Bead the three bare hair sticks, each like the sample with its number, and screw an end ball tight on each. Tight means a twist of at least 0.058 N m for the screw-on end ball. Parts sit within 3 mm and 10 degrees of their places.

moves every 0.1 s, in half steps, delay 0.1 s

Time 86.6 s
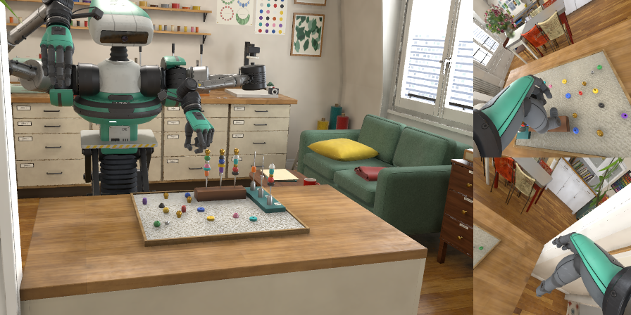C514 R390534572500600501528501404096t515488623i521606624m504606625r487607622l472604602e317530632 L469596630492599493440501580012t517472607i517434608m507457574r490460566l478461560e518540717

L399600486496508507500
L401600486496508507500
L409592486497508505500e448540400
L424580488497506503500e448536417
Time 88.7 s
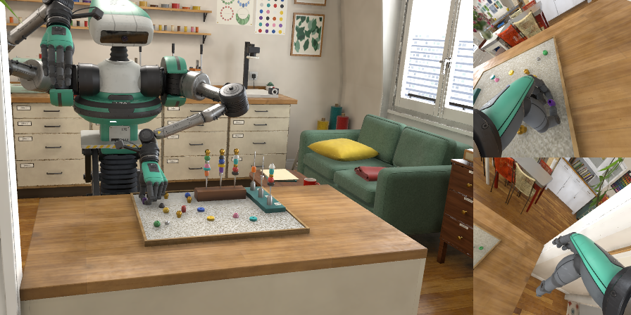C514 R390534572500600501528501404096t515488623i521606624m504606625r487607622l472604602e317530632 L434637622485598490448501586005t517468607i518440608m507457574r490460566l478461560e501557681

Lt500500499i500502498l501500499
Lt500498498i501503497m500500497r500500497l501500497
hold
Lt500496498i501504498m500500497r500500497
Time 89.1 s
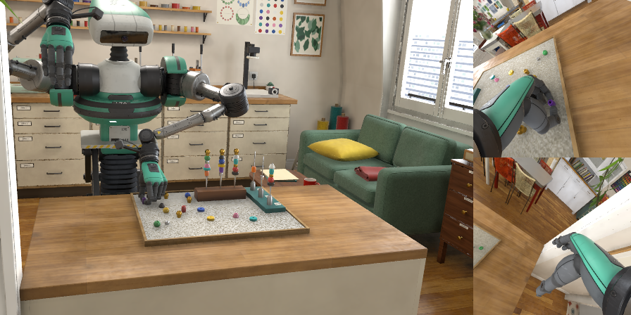C514 R390534572500600501528501404096t515488623i521606624m504606625r487607622l472604602e317530632 L434637622485598490448501586004t518469606i518442608m507457573r490460565l479461559e501557681

L499498502i500504499m500500497r500500497l501499497
L499488502m500500497
L503470503m500500497r500500497e502482501
L507450504500498500500m500500497r500499497l500499498e508468506
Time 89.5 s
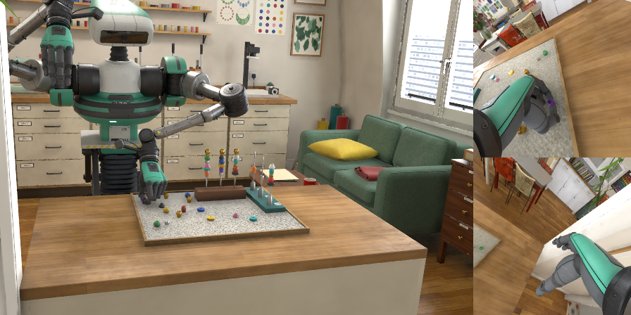C514 R390534572500600501528501404096t515488623i521606624m504606625r487607622l472604602e317530632 L434636622485598490448501586003t518467606i518442608m507457569r490460561l479461555e501557681

L521432507500494500500e517460516
L538416510500488500500t499499499i501505497m500499498e527456532
L560406515502484499500m500499498r500499499l500499499e537456550
L580400518500478500500e538456564
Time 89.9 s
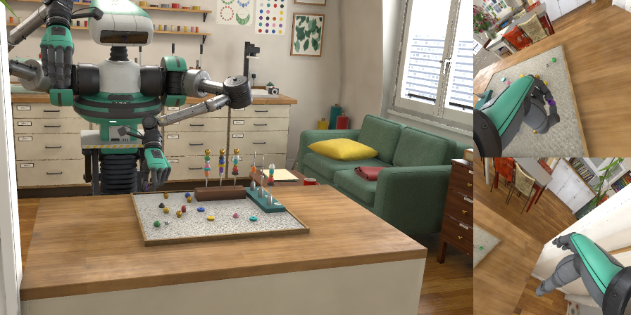C514 R389534572500600501528501404096t515488623i521606624m504606625r487607622l472604602e317530632 L438623623486598490445501583002t518466606i518441608m507456566r490459559l479460553e505549686

L591404521500474500500
L595406522502474499500
L597414521501474498500
L597428521501472498500
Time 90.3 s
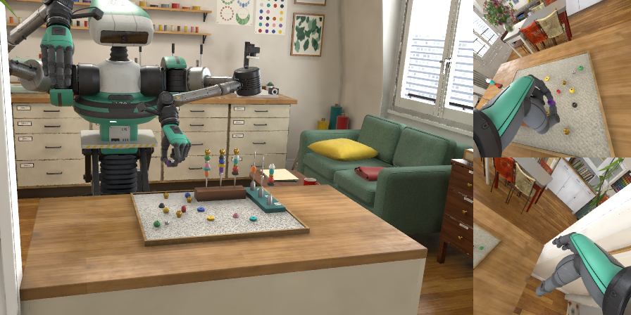C514 R390534572500600501528501404096t515488623i521606624m504606625r487607622l472604602e317530632 L455603627487598487432501573003t518467606i518442608m507456565r490458558l479459552e514541702

L597450521500472500500e519496561
L597472521500472500500e515504556
L598488523502472499500e511510549
L598498523501472498500e509514541
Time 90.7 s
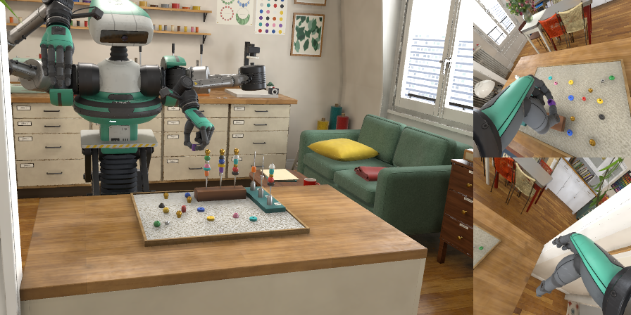C514 R390534572500600501528501404096t515488623i521606624m504606625r487607622l472604602e317530632 L475592631490598485420501559003t518467606i518442608m507456565r490458558l479459552e518540718

L597498521499472498500e504514536
L597500521499474498500e505512532
L595500522500472500500e501508525
L595502522500472500500
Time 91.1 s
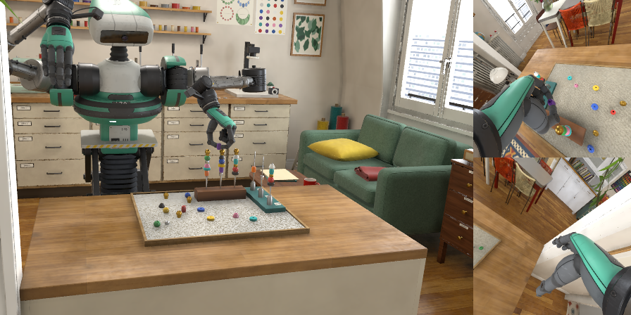C514 R390534572500600501528501404096t515488623i521606624m504606625r487607622l472604602e317530632 L495591635493598484410501543003t518467606i518442608m507456565r490458558l479459552e520544730

L595502522500472500500
L595502522501474498500
L589502521501476498500
L578506518499478498500
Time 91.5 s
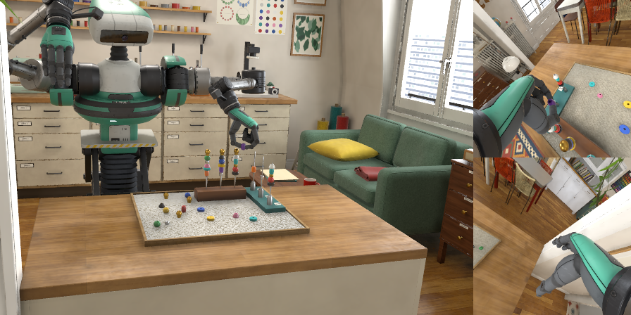C514 R390534572500600501528501404096t515488623i521606624m504606625r487607622l472604602e317530632 L514591638496599483403500525003t518467606i518442608m507456565r490458558l479459552e520546738

L560514515500482500500
L541520512500488500500
L521518507499492498500
L507512504
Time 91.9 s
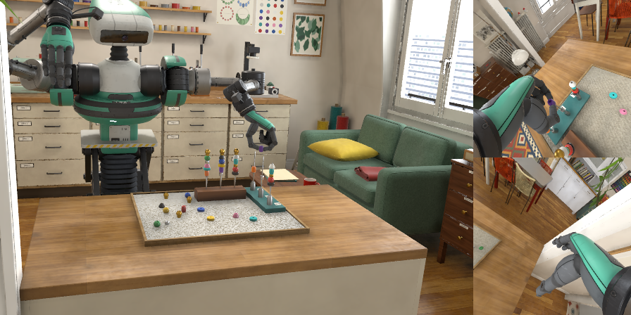C514 R390534572500600501528501404096t515488623i521606624m504606625r487607622l472604602e317530632 L527593641498599483401500513003t518467606i518442608m507456565r490458558l479459552e519547740

hold
hold
hold
L500504506
L500508506
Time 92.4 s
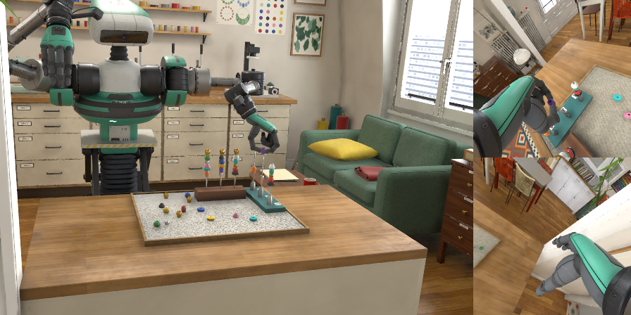C514 R390534572500600501528501404096t515488623i521606624m504606625r487607622l472604602e317530632 L528595641499599483401501511003t518467606i518442608m507456565r490458558l479459552e519548740

L500516506
L499520504498500501500
L499524504
L499528504
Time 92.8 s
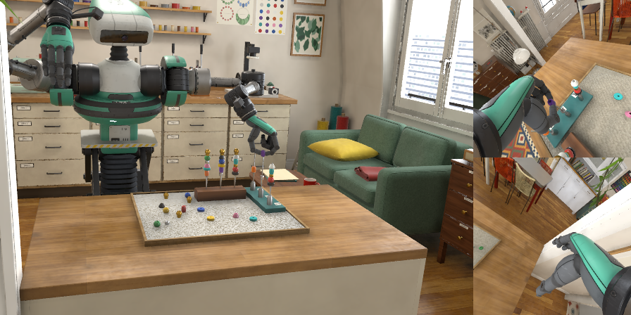C514 R390534572500600501528501404096t515488623i521606624m504606625r487607622l472604602e317530632 L528597642499598483401501511003t518467606i518442608m507456565r490458558l479459552e519548741

L499538504
L499546502
L499548502
L499546502
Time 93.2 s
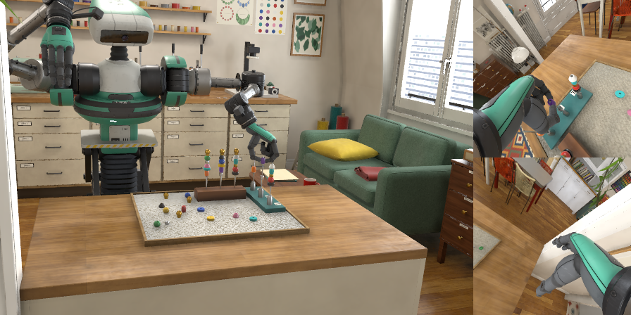C514 R390534572500600501528501404096t515488623i521606624m504606625r487607622l472604602e317530632 L529604642499598482401501511003t518467606i518442608m507456565r490458558l479459552e519549741

L499536502
L497526505t499499500
L499514504500500500500t500499500i500502499
L499508502t500501500i500499500
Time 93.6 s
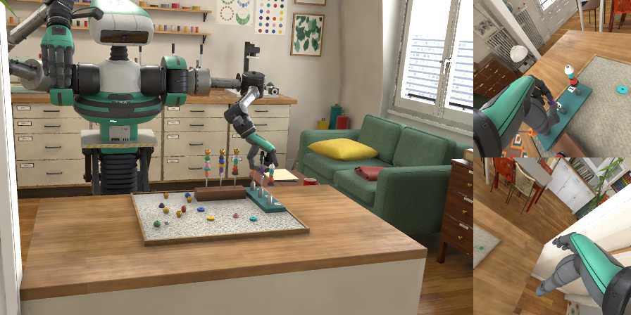C514 R390534572500600501528501404096t515488623i521606624m504606625r487607622l472604602e317530632 L529612641499598482401501511003t518467606i518441608m507456565r490458558l479459552e519550740

L499504502t500501499
Lt500502500i500498500
Lt500503500i500498500
Lt500503500i500497500
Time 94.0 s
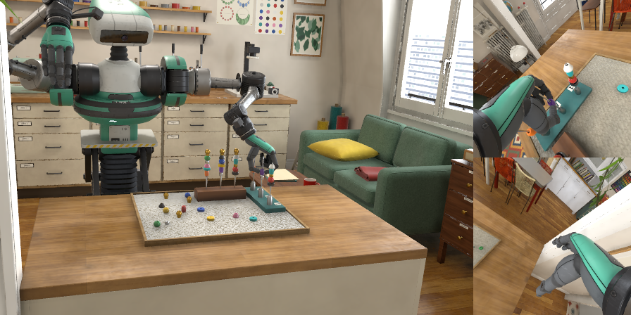C514 R390534572500600501528501404096t515488623i521606624m504606625r487607622l472604602e317530632 L528613641499598482401501511005t518468606i518440608m507456565r490458558l479459552e519550739

Lt500501500i499497500m500500502r500500501l500501501
Lt500499500m500501505r500501504l500500503
L499496504t499504500i499494499m500501507
L499486504t499507500i499493499r500500504l500500503
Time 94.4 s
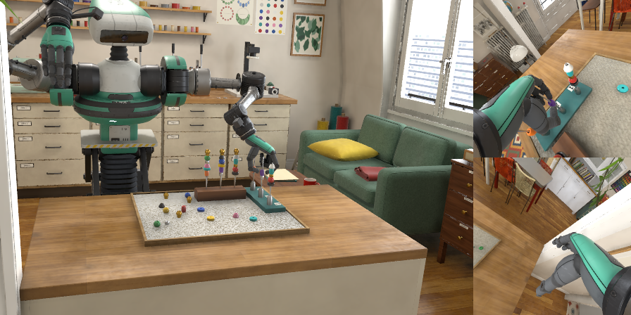C514 R390534572500600501528501404096t515488623i521606624m504606625r487607622l472604602e317530632 L528613641499598482401501511009t518470606i518436608m507456567r490459559l478459553e519550739

L499468502m499500505r500499503l500501502
L499448502r500500502
L495432495r500500502l500500502
L487424489m500500501l500500502
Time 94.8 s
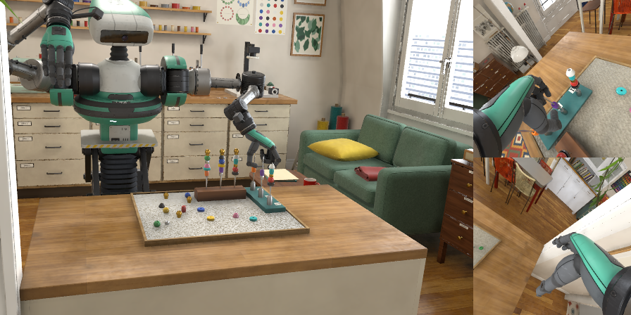C514 R390534572500600501528501404096t515488623i521606624m504606625r487607622l472604602e317530632 L528607642499598482401501511019t517477606i517430607m506457573r490459564l478460557e519549740

L472432474r500500502e507476442
L458450460r500501501e505470420
L447476444r500501501l501501501e502468402
L439498436e494472390
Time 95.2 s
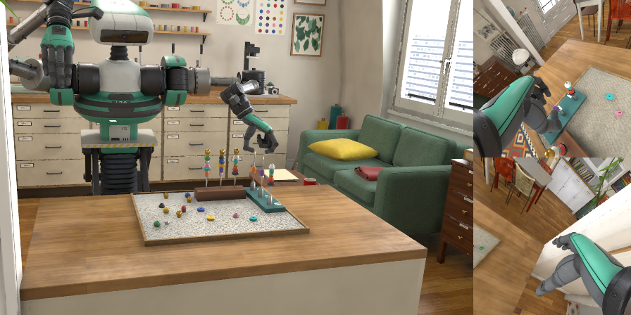C514 R390534572500600501528501404096t515488623i521606624m504606625r487607622l472604602e317530632 L523593636498598482401501511019t517477606i517429607m506457574r490459566l478460559e520546735

L433522431e487478383
L433542431
L433568431
L433586431
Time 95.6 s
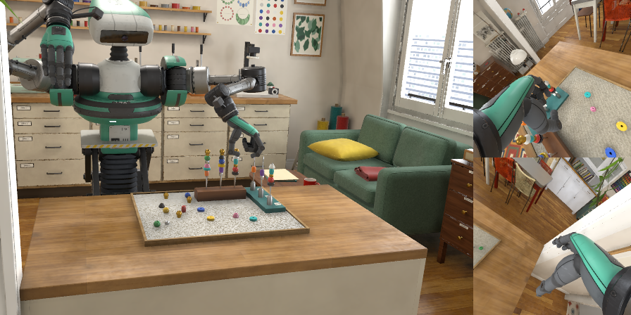C514 R390534572500600501528501404096t515488623i521606624m504606625r487607622l472604602e317530632 L511596622499598483401501511019t517477606i517429607m506457574r490460566l479461559e518542716

L433596431e454524380
L433600431e445532382
L437592438e439538392
L444582447e440542409
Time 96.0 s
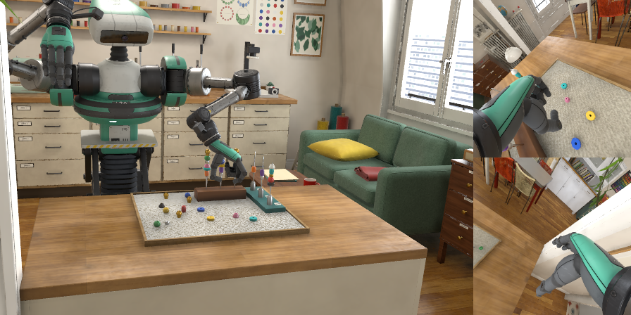C514 R390534572500600501528501404096t515488623i521606624m504606625r487607622l472604602e317530632 L497614607499598483401500511019t517477606i517429607m506457574r490460566l479461559e511545695

L460562459
L475542476
L487522489
L495510497
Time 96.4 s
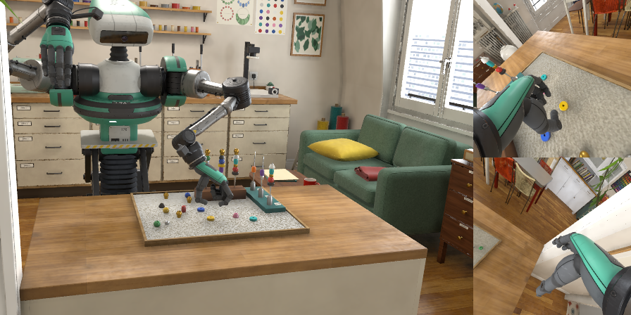C514 R389534572500600501528501404096t515488623i521606624m504606625r487607622l472604602e317530632 L488628598498598483401500511019t517477606i517429607m506457574r490460566l479461559e503551683

L499504502500500500500
hold
hold
hold
L500514494
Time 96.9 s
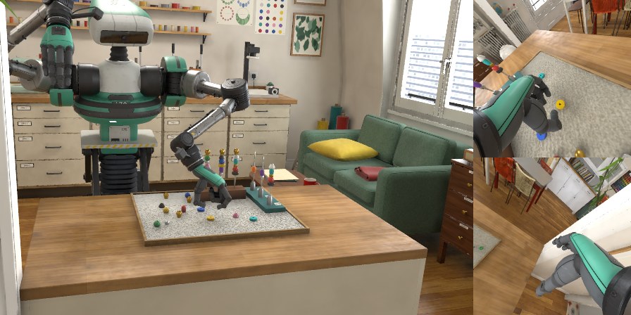C514 R390534572500600501528501404096t515488623i521606624m504606625r487607622l472604602e317530632 L488629597498598483401500511019t517477606i517429607m506457574r490460566l479461559e502552682

L501528487
L499540488
L499538496t500498500i500502500
L499530502t501495500i501505500
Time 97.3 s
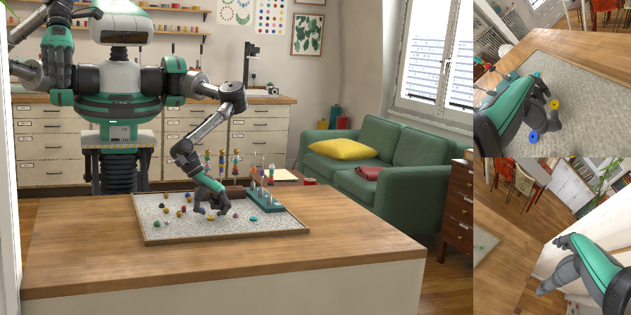C514 R390534572500600501528501404096t515488623i521606624m504606625r487607622l472604602e317530632 L488635595498599483401500511019t517477606i517429607m506457574r490460566l479461559e500555680

L499520504
Li501505500
L499508504i500504501
L501508504t500498501i500504501
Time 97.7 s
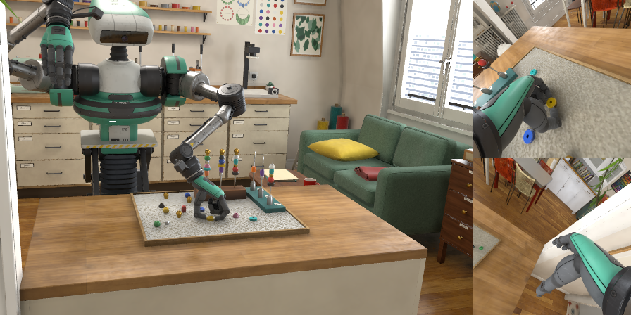C514 R389534572500600501528500404096t515488623i521606624m504606625r487607622l472604602e317530632 L488637595498598482401500511012t518473606i518435607m506457574r490460566l479461559e499557679

Lt500498501i500504501
Lt500501500i501505500
Lt500499499i500502499m500500499
Lt500496499i500503498m500500497r500500497l500500498
L499502504i500502499
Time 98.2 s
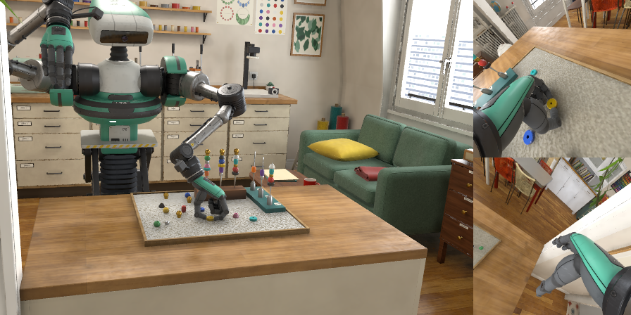C514 R389534572500600501528501404096t515488623i521606624m504606625r487607622l472604602e317530632 L488637595499598482401501511011t518473606i518438608m506457574r490460566l479461559e499557679

L499492504i500503499m500500497r500500497l501500497
L502474506m500500497r500500497e494488493
L504454507t500498499m500500497r500500497l501499498e499478498
L513434517t500499499i501503499m500500497l500500498e511472509
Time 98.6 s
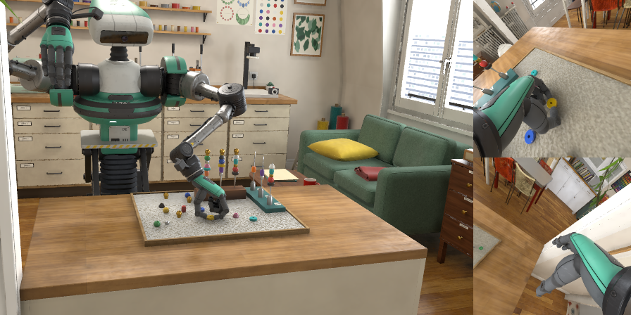C514 R390534572500600501528501404096t515488623i521606624m504606625r487607622l472604602e317530632 L488636595498598483401500511009t518471606i518437608m506457570r490460563l479461556e499556680

L523420529m500499498r500499498l500499498e520468521
L535410544e534466542
L547406558i500503499e541464557
L556408570e541466567
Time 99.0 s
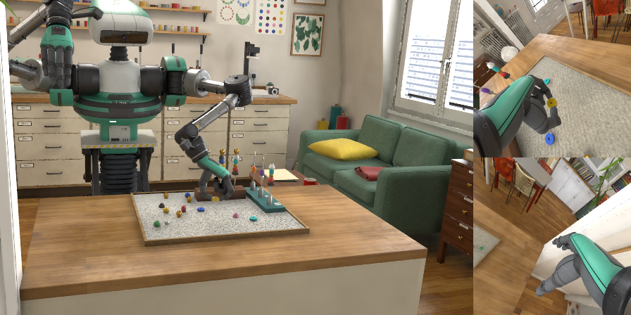C514 R389534572500600501528501404096t515488623i521606624m504606625r487607622l472604602e317530632 L492620600499598482401501511009t518471606i518437608m506456567r491459560l479460554e506548687

L561408572e540472576
L562418574t500498499i501504498m500500499r499499499e534478578
L562432576l500500499
L562450574m500500498r499499498
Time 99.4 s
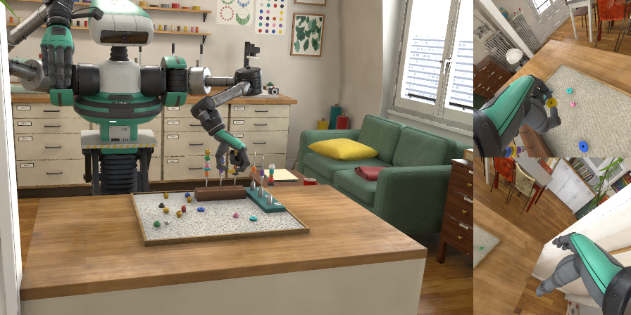C514 R390534572500600501528501404096t515488623i521606624m504606625r487607622l472604602e317530631 L504602613498598482401501511009t518471606i518437608m506456567r490459560l479459554e515542705

L562472574
L562488574l500499499
L562496574
L558500569
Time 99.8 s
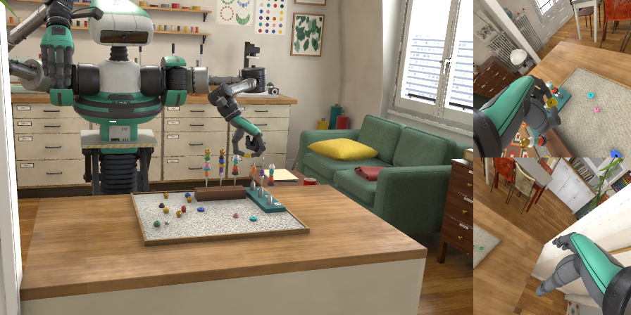C514 R390534572500600501528501404096t515488623i521606624m504606625r487607622l472604602e317530632 L516595628498598482401500511009t518470606i518437608m506456565r490458558l478459553e519543724

L550500561
L536502546
L523506531t499499499i500503499l501501500
L511508518t499500499m500500501r500500501l501501501
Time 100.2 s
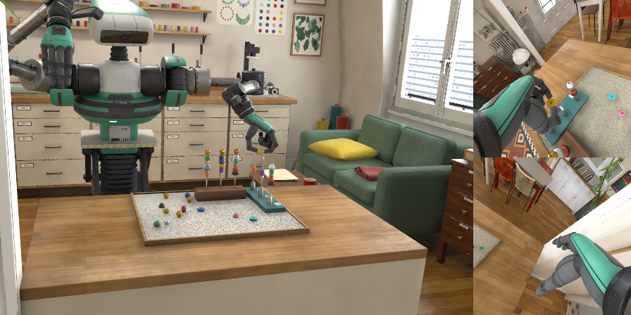C514 R390534572500600501528501404096t515488623i521606624m504606625r487607622l472604602e317530632 L527594640498598483401500511009t518470607i518437608m506456565r490458558l478458552e519547739

L505508509m500500502r500500502
Ll500501502
Lm500500502
hold
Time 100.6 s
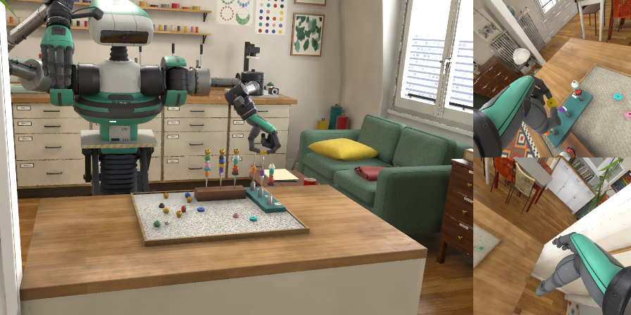C514 R390534572500600501528501404096t515488623i521606624m504606625r487607622l472604602e317530632 L528596642499599483401501511010t518471606i518437608m506456567r490458559l478459554e519548741

hold
L501504502
L501508502
L501514502498500501500
L499520502
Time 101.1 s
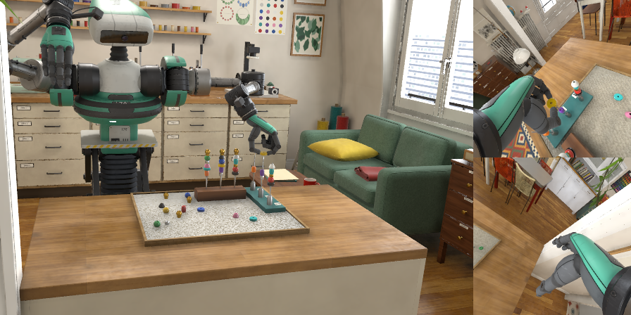C514 R390534572500600501528501404096t515488623i521606624m504606625r487607622l472604602e317530632 L529597642499598483401501511010t517471606i518437608m506456568r490458560l478460555e519548741

L499526502
L499530502
L499536504
L499540504
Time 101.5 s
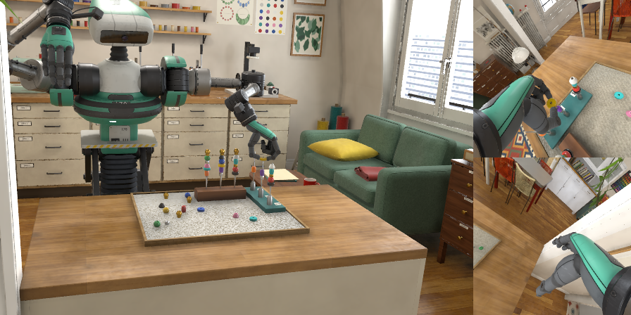C514 R390534572500600501528501404096t515488623i521606624m504606625r487607622l472604602e317530632 L529602641498598482401500511010t517471606i518437608m506456568r490458560l478460555e519549741

L499534502
L499524502i500502499
L499514502i500501500
L499510504t500501500i500499500
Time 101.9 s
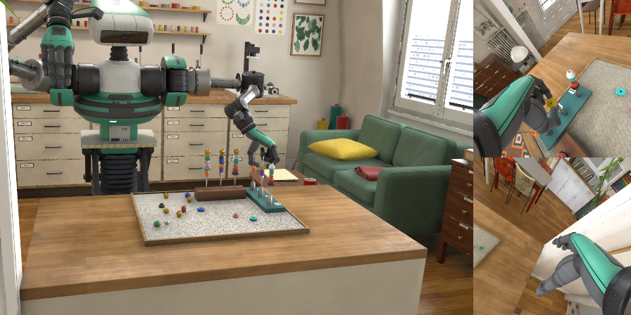C514 R390534572500600501528501404096t515488623i521606624m504606625r487607622l472604602e317530632 L529608641498598482401501511010t517471606i518437608m506456568r490458560l478460555e519549740

Lt500502500i500499500
Lt500503500i500498500
Lt500503500i500498499
Li500497500
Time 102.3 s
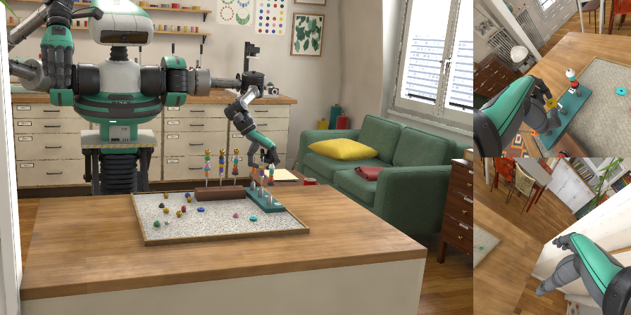C514 R390534572500600501528501404096t515488623i521606624m504606625r487607622l472604602e317530632 L529609641499598482401501511013t517474606i518435608m506456568r490458560l478460555e519549740

Li500497500m500501503r500501503l500500502
L499494502t499502500i499496500m500501505r500501504l501501503
L499484502r500501505
L501466502m500500503r500501503l501501503
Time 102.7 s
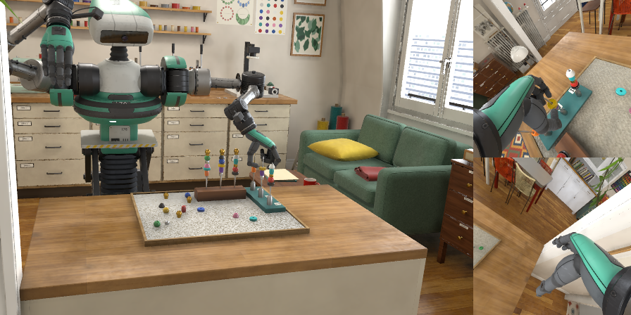C514 R390534572500600501528501404096t515488623i521606624m504606625r487607622l472604602e317530632 L529608641499598482401501511017t517476606i517431608m506457571r490459563l478461557e519549740

L501444502i500499500m500500502r500500502
L497438490500496500500
L491446474500492500500r500500501e507474436
L486466448502486499500e506464401
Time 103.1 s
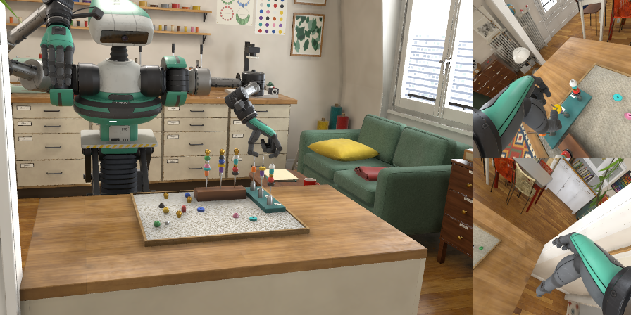C514 R390534572500600501528501404096t515488623i521606624m504606625r487607622l472604602e317530632 L528597640499598482400500509018t516477606i517430608m506457574r490460566l479461559e519548740

L482484426502478499500
L479504408502472499500
L474518397500472500500
L474540397500472500500
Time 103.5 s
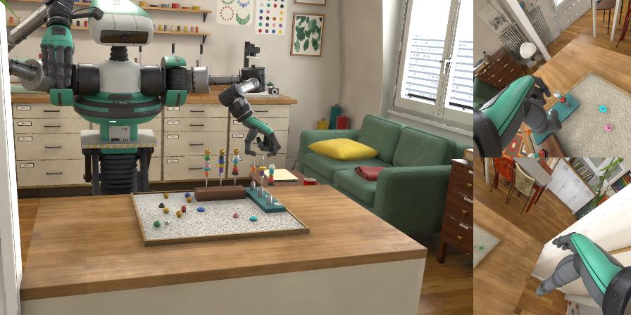C514 R390534572500600501528501404096t515488623i521606624m504606625r487607622l472604602e317530632 L525595624501599483400500494018t516477606i517430608m506457574r490460566l479461559e519542721

L475566403499472498500
L477588417499476498500e435530362
L482604436498482501500e436540387
L489604461498488501500
